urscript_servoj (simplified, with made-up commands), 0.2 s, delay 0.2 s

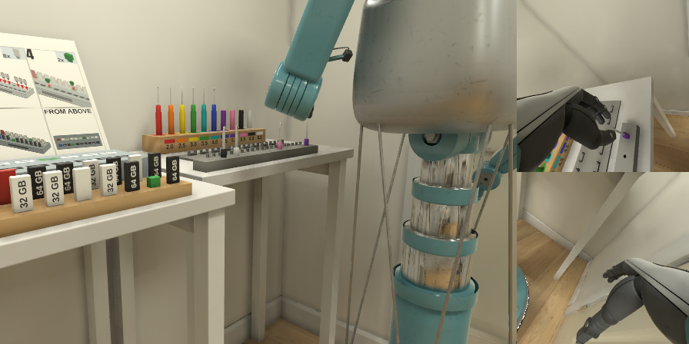R joints -33 12 -3 78 -7 -2 19, 151 -290 570, 1 0 -100, 100 1 1, 96, tips 15 -12 123, 21 106 124, 4 106 125. L joints 23 12 -43 123 12 -91 19, 390 25 912, 0 0 -100, -85 53 0, 22, tips 15 -28 124, 24 -65 126, 6 -65 125. Torso joints 347. Base. Camera -417 802 962, 78 -59 -19, -60 -80 2
right: servoj([-0.5823, 0.2147, -0.0593, 1.3658, -0.1184, -0.0274, 0.3336])
right: rq_move(0)
right: set_thumb([0.015, -0.012, 0.123])
right: set_index([0.021, 0.106, 0.124])
right: set_middle([0.004, 0.106, 0.125])
left: servoj([0.3968, 0.2141, -0.7467, 2.1535, 0.2050, -1.5845, 0.3308])
left: rq_move(197)
left: set_thumb([0.015, -0.028, 0.124])
left: set_index([0.024, -0.065, 0.126])
left: set_middle([0.006, -0.065, 0.125])
set_torso([0.347])
set_base([0.000, 0.000, 0.0000])

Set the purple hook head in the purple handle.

left: servoj([0.3804, 0.2244, -0.7497, 2.1394, 0.2012, -1.5525, 0.3264])
